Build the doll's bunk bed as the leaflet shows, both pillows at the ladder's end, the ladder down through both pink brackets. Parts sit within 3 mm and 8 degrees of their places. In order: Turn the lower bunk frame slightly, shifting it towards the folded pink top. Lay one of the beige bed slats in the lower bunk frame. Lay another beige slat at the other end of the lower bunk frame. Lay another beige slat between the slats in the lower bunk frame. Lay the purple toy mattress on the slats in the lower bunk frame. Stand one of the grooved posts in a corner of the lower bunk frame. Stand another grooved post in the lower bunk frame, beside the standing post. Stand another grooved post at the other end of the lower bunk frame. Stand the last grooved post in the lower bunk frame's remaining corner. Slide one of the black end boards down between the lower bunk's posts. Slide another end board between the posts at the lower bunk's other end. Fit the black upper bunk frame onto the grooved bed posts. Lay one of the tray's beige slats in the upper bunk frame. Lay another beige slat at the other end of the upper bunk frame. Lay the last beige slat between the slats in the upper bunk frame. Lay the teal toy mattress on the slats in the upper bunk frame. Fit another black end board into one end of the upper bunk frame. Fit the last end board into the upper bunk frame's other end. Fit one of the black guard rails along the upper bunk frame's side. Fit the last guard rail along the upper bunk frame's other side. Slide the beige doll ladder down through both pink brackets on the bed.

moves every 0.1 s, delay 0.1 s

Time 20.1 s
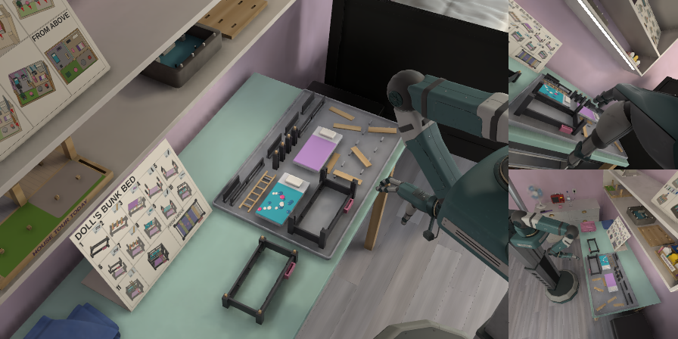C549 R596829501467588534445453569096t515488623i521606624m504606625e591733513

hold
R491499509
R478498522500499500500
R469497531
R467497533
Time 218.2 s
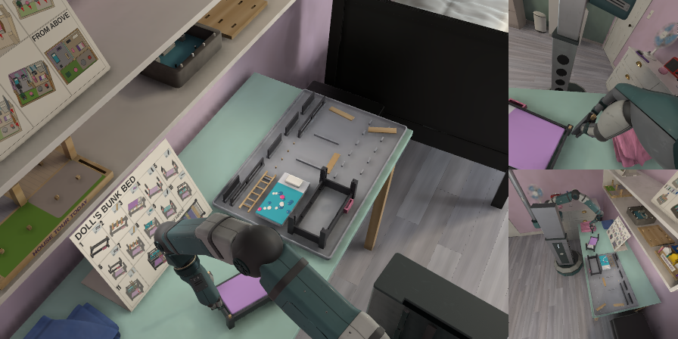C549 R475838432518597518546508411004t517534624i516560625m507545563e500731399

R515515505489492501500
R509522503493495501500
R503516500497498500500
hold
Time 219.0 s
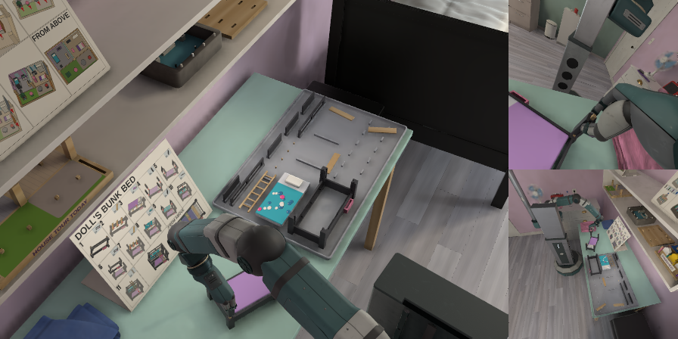C549 R480845433516598507553498415004t517534624i516560625m507545563e501738403

R499501499498497501500
R500501499498498501500
hold
R500500500
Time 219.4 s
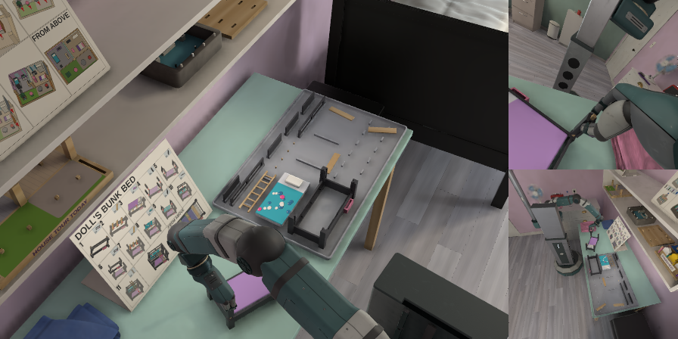C549 R479846433515599505556496417004t517534624i516560625m507545563e501739403

R500500500500500500500
hold
R500502500
R500505500
R500507500
R500507500
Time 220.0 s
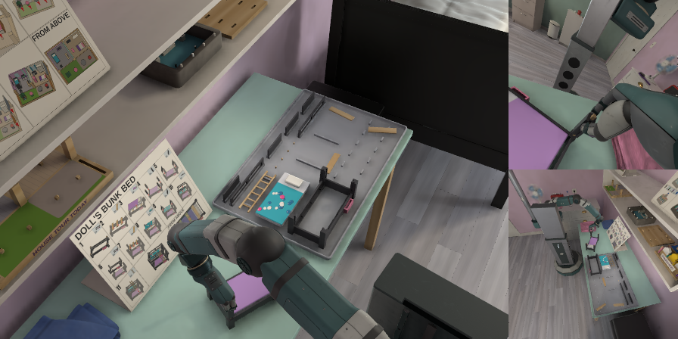C549 R479847433515599505556496417004t517534624i516560625m507545563e501740403

R500507500
R500507500t500515495
hold
R500502500
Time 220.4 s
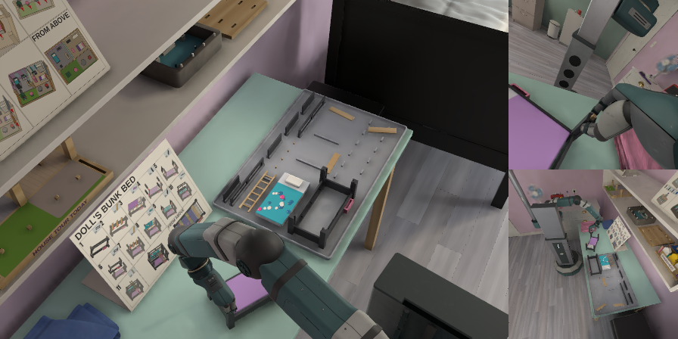C549 R479850433515599505556496417004t517534624i516560625m507545563e501742403

hold
hold
Rt500511497i501488496
Rt500504499i500496499
Rt500499500i500501500
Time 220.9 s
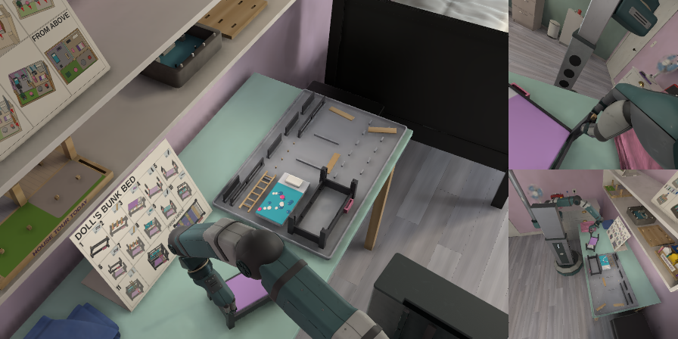C549 R479850433515599505556496417005t516533625i515561625m507545563e501742403

Rt500497500i500503500
Rt500495500i500505500
Rt500491500i500508500m500499505
Rt499493500i500506500m500499504
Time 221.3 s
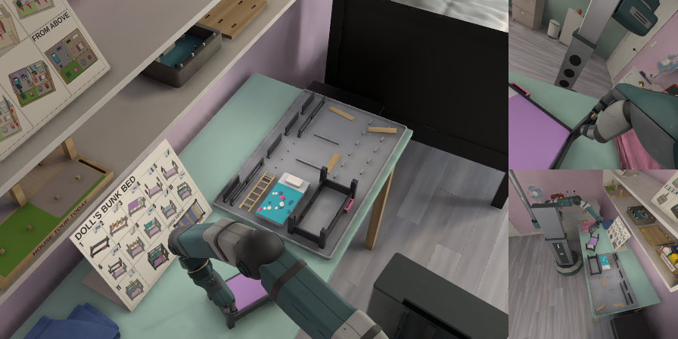C549 R479850433515599505556496417012t516528625i516566626m507545564e501743404

Rt499496500m500499508
Rm500499507
Rm500500506
R500498500m500500502
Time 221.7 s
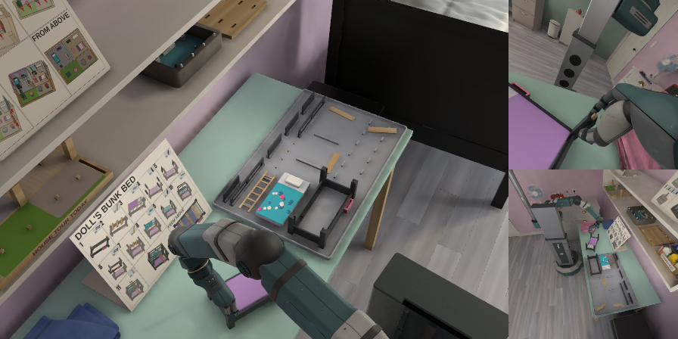C549 R479850433515599505556496417018t515524625i516570625m507543572e501743404

R500488500m500500502
R500476500
R500464500
R500461500
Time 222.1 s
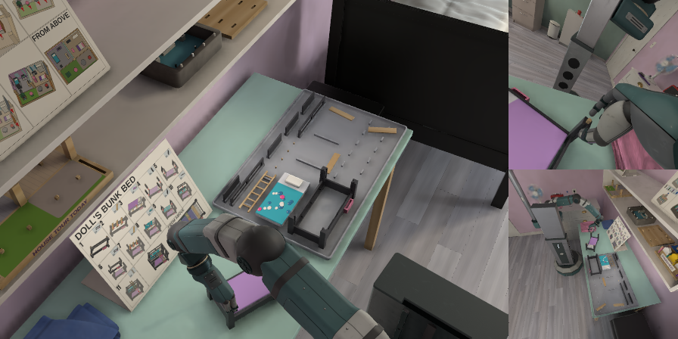C549 R479841433514599506556497417017t515524625i516570625m507543574e502735402

R500474500
hold
hold
hold
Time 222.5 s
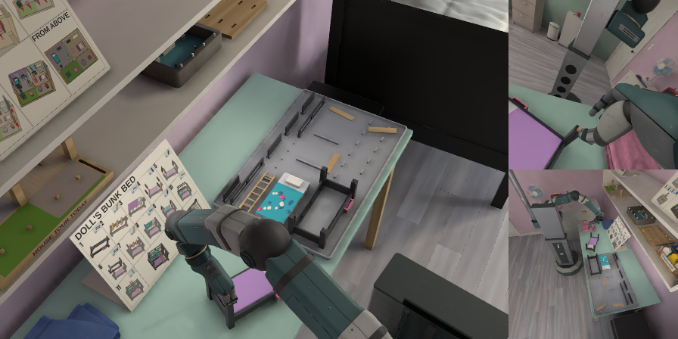C549 R479834433514599505556496417017t515524625i516570625m507543574e503731401

hold
Rt500497500i500505501m499500504
Rt499486502i502516502m498506523
Rt500473501i505528501m497529544
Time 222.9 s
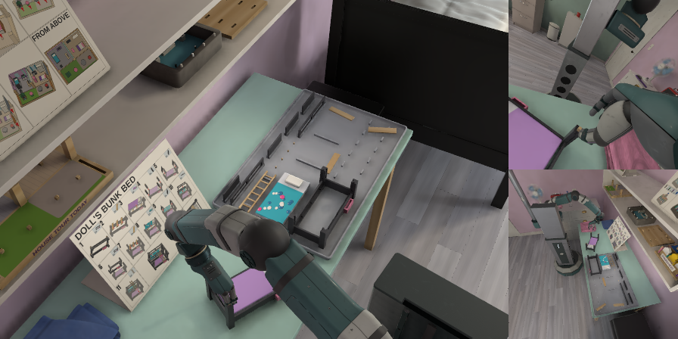C549 R479834433515599505556496417024t515520625i516576627m505543581e503731401

Rt500469498i506528498m501552544
Rt501477496i504517497m504551528
Rt500488497i504509498m501534508
Rm500519500
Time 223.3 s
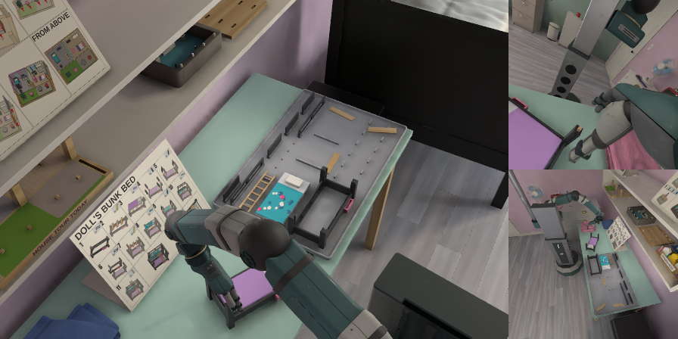C549 R479834433515599505556496417094t515490623i522602626m507596626e503731401

hold
hold
Rm500502500
hold
B495500501
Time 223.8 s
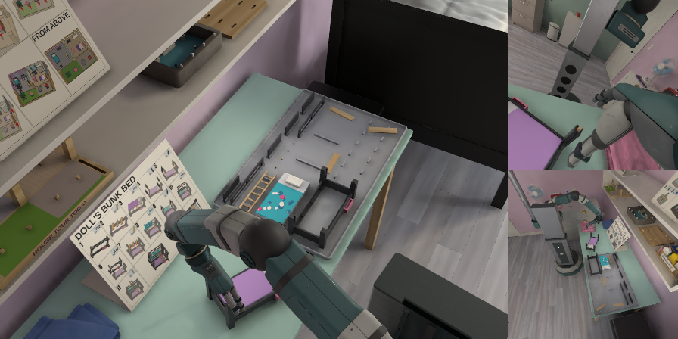C549 R479834433515599505556496417096t515488623i524606624m506606625e503731401

B485500504
B474500507
B464500510
B455499513
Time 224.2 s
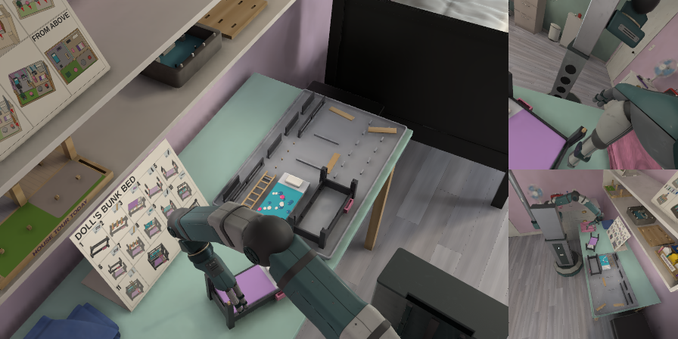C549 R483834438515599506557496418096t515488623i524606624m506607625e508731408

B447499516
B441499517
B436499518
B433499519
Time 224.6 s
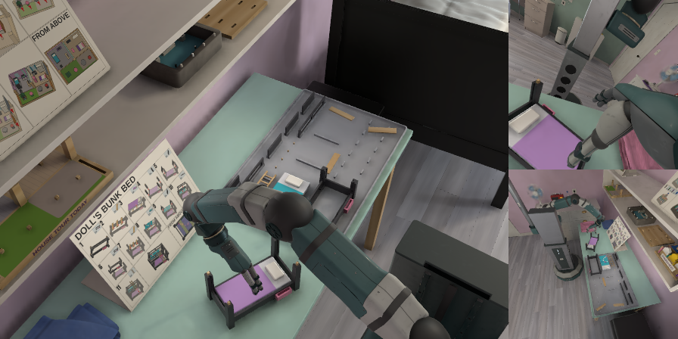C549 R493834453514599506561496421096t515488623i524606624m506607625e520731425

B432499519
B434499519
B437499519
B441499517
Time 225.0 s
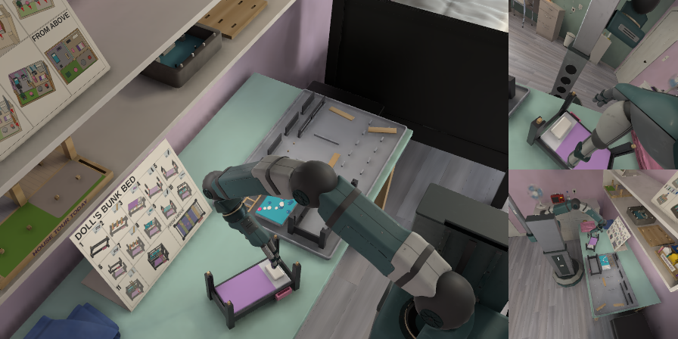C549 R505834472514599507565496424096t515488623i524606624m506607625e533731445

B448499515
B456499512
B464499509
B474500506
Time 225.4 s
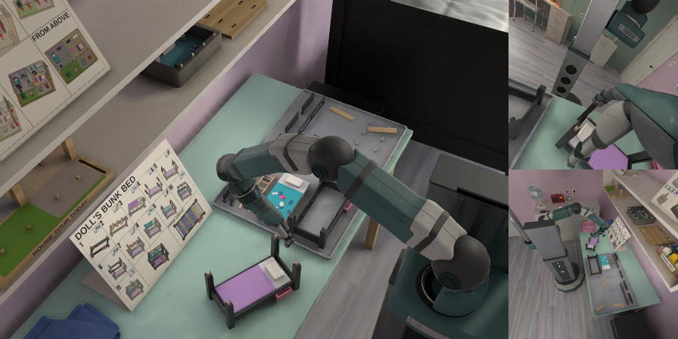C549 R512834486513599508568496427096t515488623i524606624m506607625e541731460

B485500503
B494500501
B492500498
B482500495
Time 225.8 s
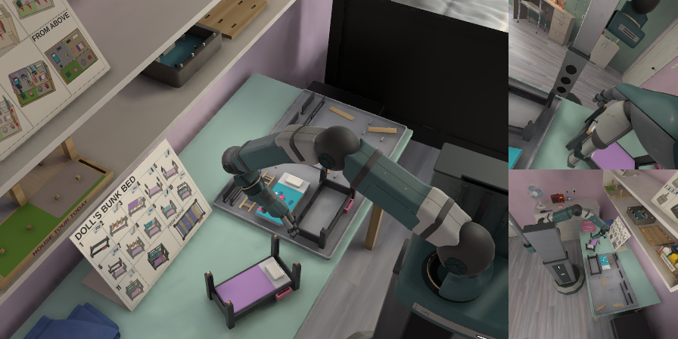C549 R514834491513599508569496428096t515488623i524606624m506607625e543731464

B470500491
B460500488
B452500485
B444501482
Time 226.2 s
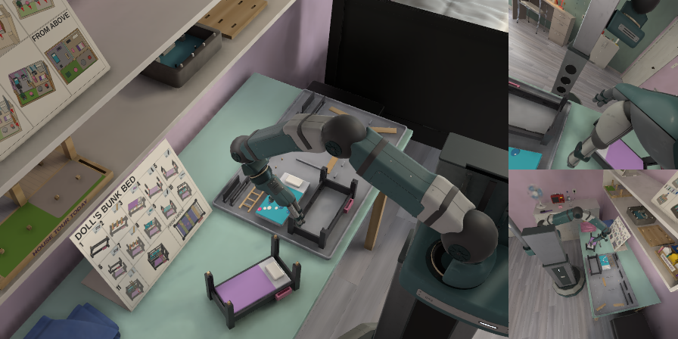C549 R523834506514599508567496426096t515488623i524606624m506607625e552731481

B439501480
B435501480
B433501480
B433501480
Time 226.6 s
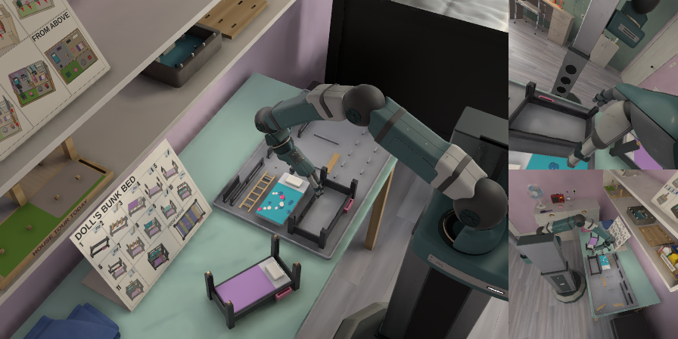C549 R540834535514599507563496422096t515488623i524606624m506607625e569731509

B436501481
B441501482
B447501484
B454501486
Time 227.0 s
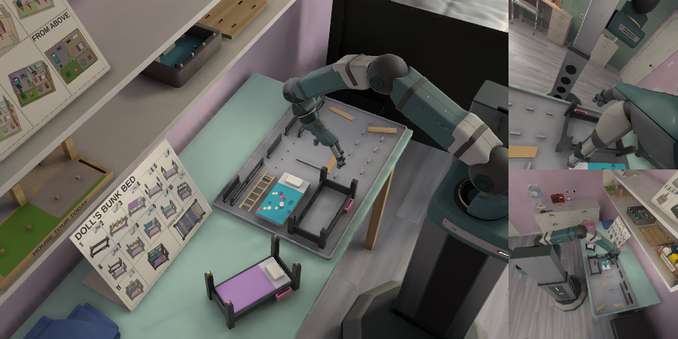C549 R560834563514599506558496419096t515488623i524606624m506607625e586731534

B463501489
B474500493
B485500497
hold
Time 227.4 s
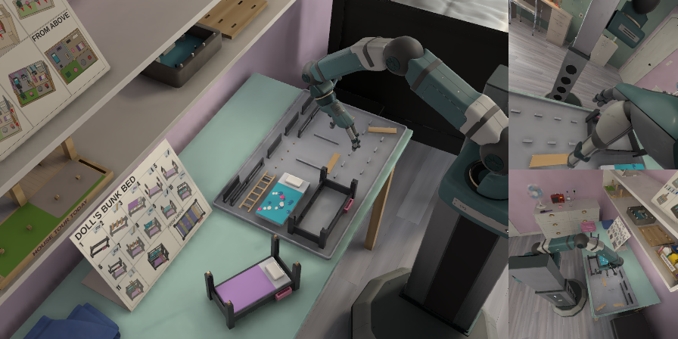C549 R571834577514599505556496417096t515488623i524606624m506607625e594731545

hold
hold
hold
hold
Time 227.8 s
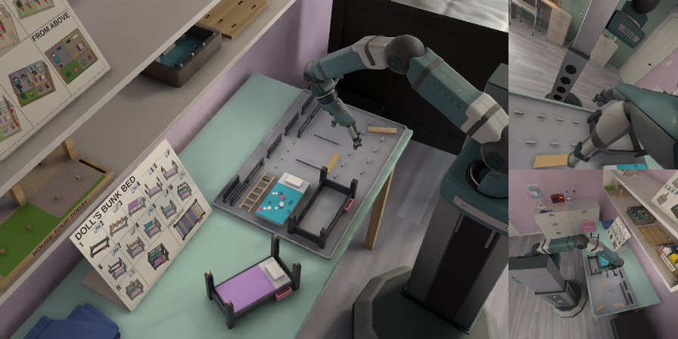C549 R571834577515599505555496417096t515488623i524606624m506607625e594731545

R496502504506505500500t500509501i500486501m500490500
R492504508512511500500t500511501i500484501m500487500
R490504510513513500500t500515501i500486501m500488500
R490504510513513500500t500512500i500488500m500488500
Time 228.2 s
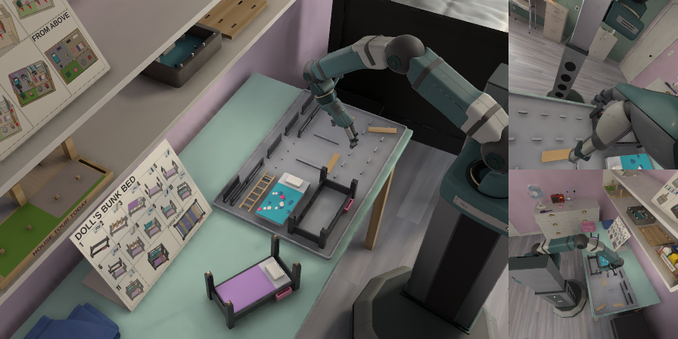C549 R569835580516598515547506412082t515497624i524592625m506596625e594731545

R490505510513514500500t500512500i500488500m500488500
R490505511513514501500t500513500i500489500m500488500
R491504511512514502500t500512500i500488500m500488500
R491504511512514502500t500511500i500488500m500488500
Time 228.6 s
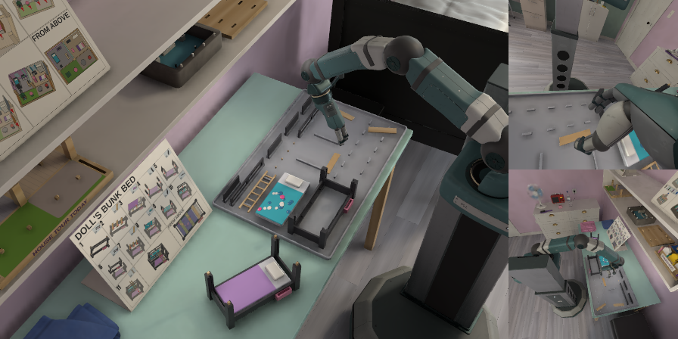C549 R564837585521593529527523407053t515512624i524578626m506582625e594731545

R491505511511515502500t500510500i500487500m500488500
R490505511511515502500t500509500i500494500m500488500
R491504511511515503500t500510500i500495500m500495500
R491504511510515503500t500503500m500495500
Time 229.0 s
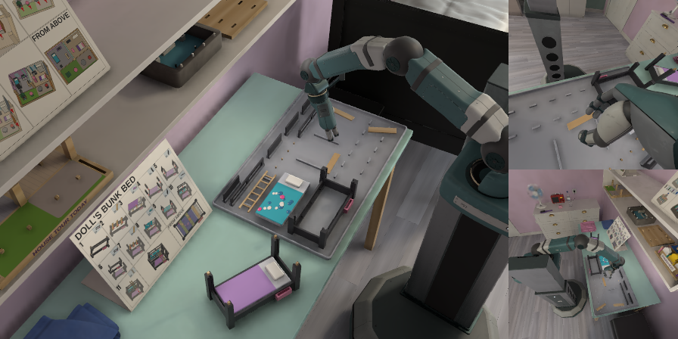C549 R560839590526588539505539408028t515524625i524566626m506567625e593732545

R491504511510516504500t500504500
R490505511510516504500t500502499i499498499
R491505511509516504500t501508498i499496499m500496499
R491505511508515505500t500502500i500501500m500499500
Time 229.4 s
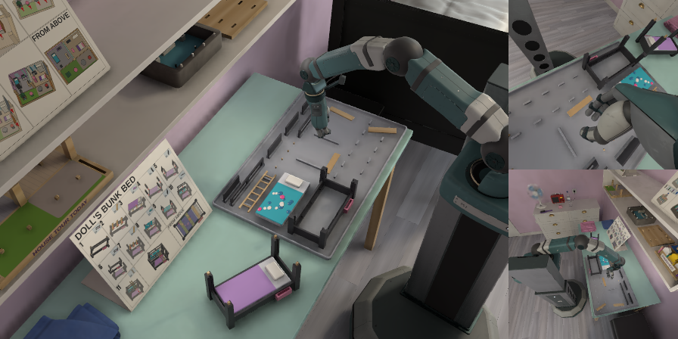C549 R556841595532583545482552416020t515529624i524563625m506564625e593733545

R491504511508515505500
R491504512508516505500
R491504512508517506500i500501500m500501500
R491504512507516506500
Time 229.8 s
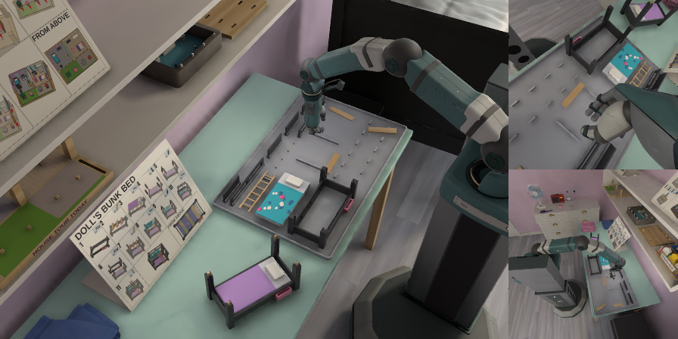C549 R553843600537581546459559430018t515530624i524564625m506563625e594734546

R491504511507516506500
R491504511506516507500
R491504512506516507500
R491504512506516507500
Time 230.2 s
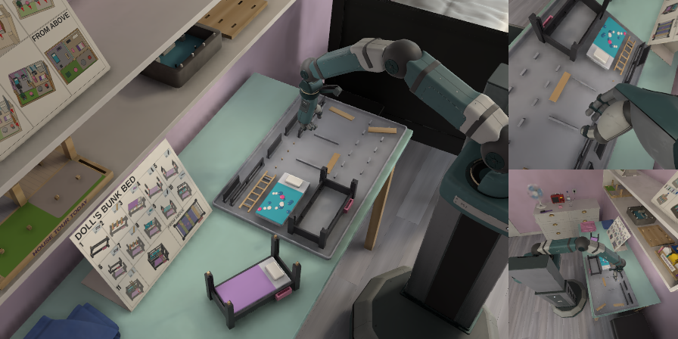C549 R549845605541580544438560449019t515530624i524564625m506564625e594736547

R490504512505516508500
R491504511505516508500
R491504511505516509500
R491503511504516509500
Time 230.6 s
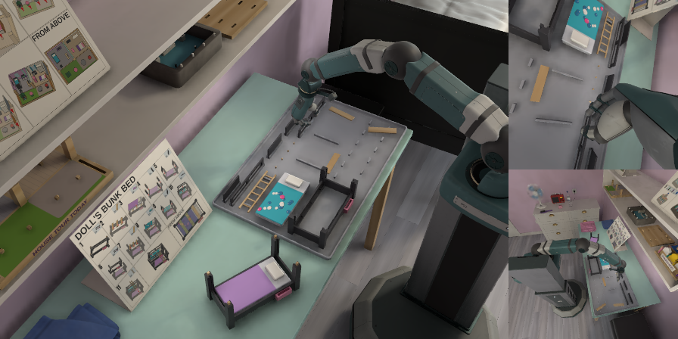C549 R545847610543581539422555471019t515530624i524564625m506564625e594738548

R491503511504516509500
R491504512504516509500
R492504512503515510500
R492503512503515510500
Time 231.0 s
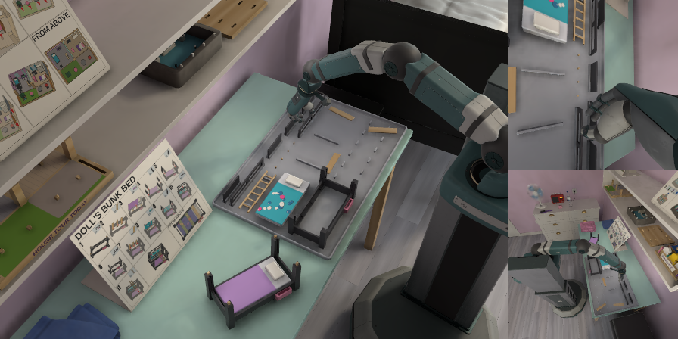C549 R541848615540585534411544495019t515530624i524564625m506564625e595740549

R492503511503515511500
R492504511503515511500
R492504511502515511500
R492503512502515511500
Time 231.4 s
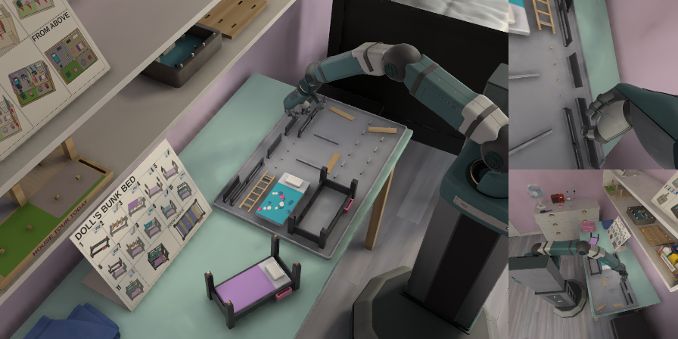C549 R538850620534590529406530517019t515530624i524564625m506564625e595742550

R492503511502514512500
R492504511501514512500
R492505511501514512500
R493508511501513513500
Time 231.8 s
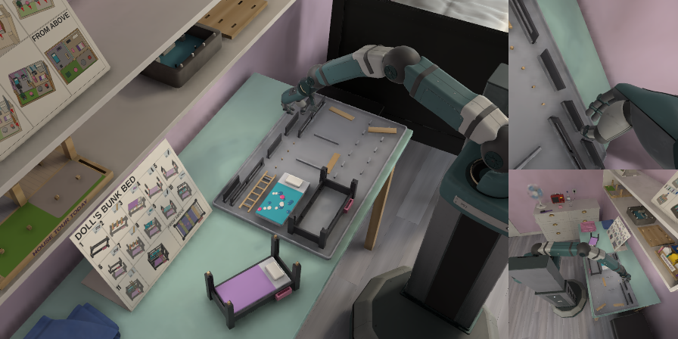C549 R534852625523594524409513538019t515530624i524564625m506564625e596745552

R495516509501510510500
R496521506500507507500
R498516503500504504500
hold
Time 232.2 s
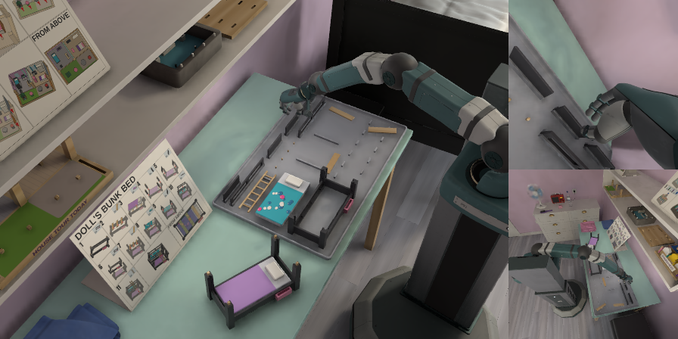C549 R531859629514597521414501551019t515530624i524564625m506564625e596753553

hold
hold
R499508500
R499515500
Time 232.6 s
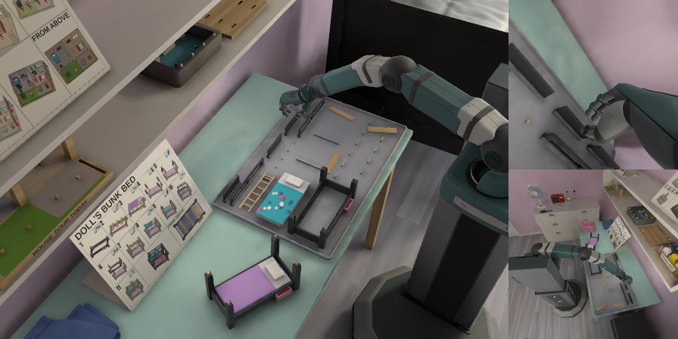C549 R531860629513597522414500551019t515530624i524564625m506564625e596754553

R500516499
R500513499
R500512500
R500511500
